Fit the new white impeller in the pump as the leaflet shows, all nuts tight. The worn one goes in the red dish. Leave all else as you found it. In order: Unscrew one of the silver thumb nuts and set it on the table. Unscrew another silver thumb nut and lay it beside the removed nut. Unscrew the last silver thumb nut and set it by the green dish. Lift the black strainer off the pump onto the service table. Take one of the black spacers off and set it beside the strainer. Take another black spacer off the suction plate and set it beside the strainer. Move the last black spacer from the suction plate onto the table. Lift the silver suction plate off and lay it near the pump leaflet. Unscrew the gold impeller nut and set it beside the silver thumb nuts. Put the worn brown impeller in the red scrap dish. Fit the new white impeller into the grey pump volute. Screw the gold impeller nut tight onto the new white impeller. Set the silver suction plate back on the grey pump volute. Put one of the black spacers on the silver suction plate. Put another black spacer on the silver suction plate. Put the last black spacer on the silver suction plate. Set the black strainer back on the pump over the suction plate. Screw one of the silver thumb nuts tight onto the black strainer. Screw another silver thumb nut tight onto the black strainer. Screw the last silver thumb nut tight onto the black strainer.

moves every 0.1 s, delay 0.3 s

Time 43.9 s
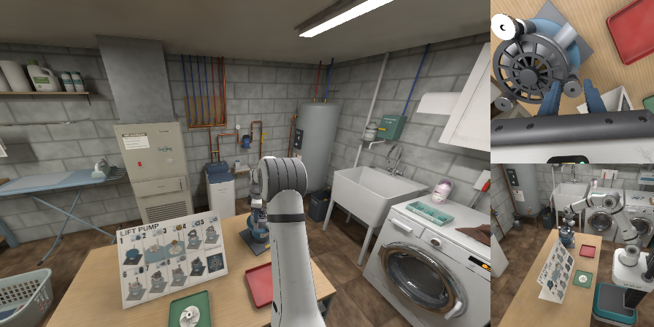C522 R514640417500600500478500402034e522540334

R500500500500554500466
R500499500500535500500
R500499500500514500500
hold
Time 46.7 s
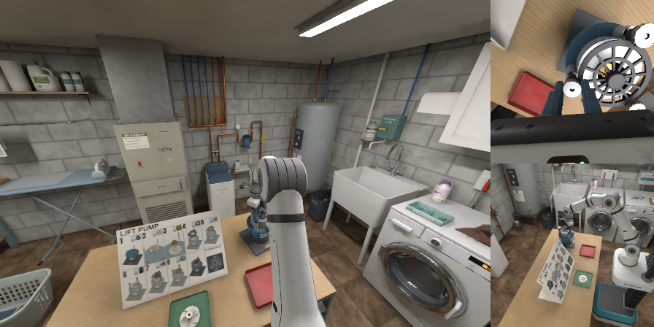C522 R514640417500600499543500590025e522540334

R501496500500441500500
R501496500500442500500
R501496500501442500500
R500496500501442500500
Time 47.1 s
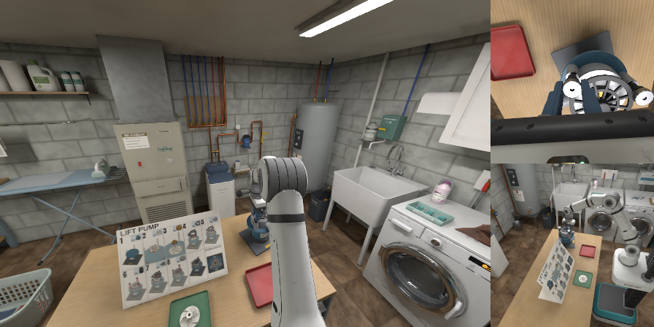C522 R514640417500600500461500592025e522539334

R500496500501446500500
R500496500500465500500
R500496500500486500500
hold
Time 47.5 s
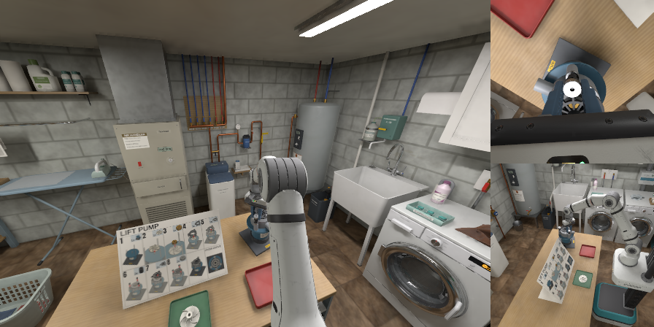C522 R514640417500600500406500534025e522539334

hold
R500496500501501500510
R500496500501501500509
hold
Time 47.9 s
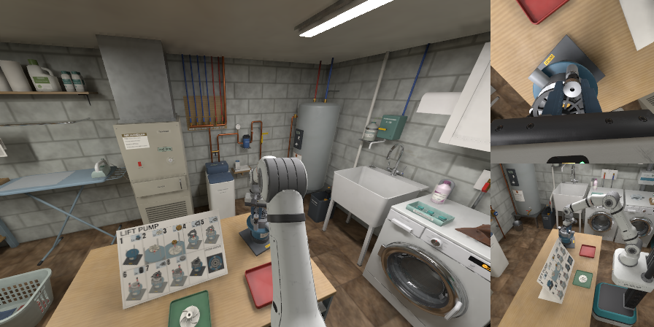C522 R514640417500600499401500513025e522540334

hold
R500502500499504500500
R500502499499523500500
R501503499500544501500
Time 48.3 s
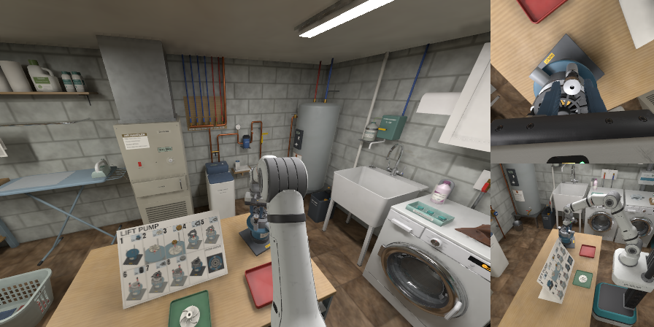C522 R514639417500600501401500514034e522539333

R501503500500555500500
R500501500500558500500
R499500500500558500500
R500500499500558500500
